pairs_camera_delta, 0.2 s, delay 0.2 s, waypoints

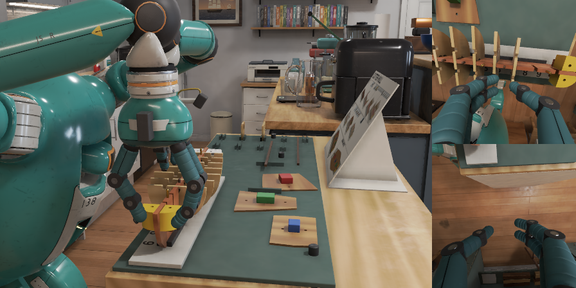R -71 85 592, 2 97 23, 99 2 -16, 34, tips 0 -26 145, 12 25 146, -12 25 147. L -96 30 916, 2 95 30, -12 30 -95, 17, tips 0 17 145, 12 -17 146, -12 -17 146. Base. Camera 384, 0 -97 -23

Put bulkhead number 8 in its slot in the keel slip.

R: position x=+0 y=+1 z=+0 grip=-1 thumb thumb_x=+0 thumb_y=+0 thumb_z=+0 index index_x=+0 index_y=+0 index_z=+0 middle middle_x=+0 middle_y=+0 middle_z=-1 | L: position x=+22 y=-18 z=+62 rotation rx=+0.0 ry=-2.9 rz=-0.7 grip=+1 thumb thumb_x=+0 thumb_y=+1 thumb_z=+0 index index_x=+0 index_y=+0 index_z=+0 middle middle_x=+0 middle_y=+0 middle_z=+0 | base forward=+0 left=+0 turn_left=+0.0
